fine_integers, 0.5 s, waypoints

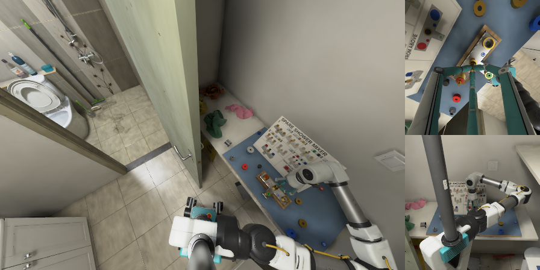R 308 -433 983, 0 0 -100, -75 66 0, 4, tips 0 -8 199, 7 4 199, -8 4 199. Base. Camera 90 -2 1830, 50 8 -86, 15 -99 -1
30809,-43259,98289,-12868,28631,-47,426,0,-843,19892,670,395,19871,-829,439,19859,0,0,0

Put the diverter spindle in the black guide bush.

30690,-43252,97371,-12945,28634,10,0,0,-1,19624,-578,-251,19351,401,-305,19359,-10,-5,-5
